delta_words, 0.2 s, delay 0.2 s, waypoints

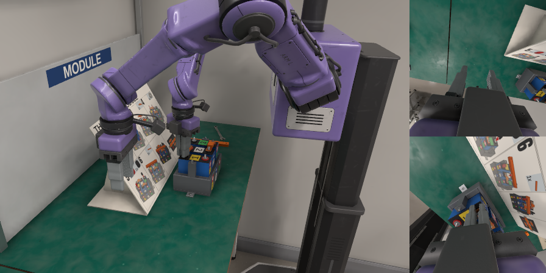R -54 501 917, 0 100 -1, -81 0 59, 9. L -177 423 640, 0 100 0, 18 0 98, 46. Base. Camera 1435, 1 44 90, 100 -3 0

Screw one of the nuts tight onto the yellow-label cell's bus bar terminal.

R left 4 away 4 cw 32 close 9 L down 1 cw 1 B500500501
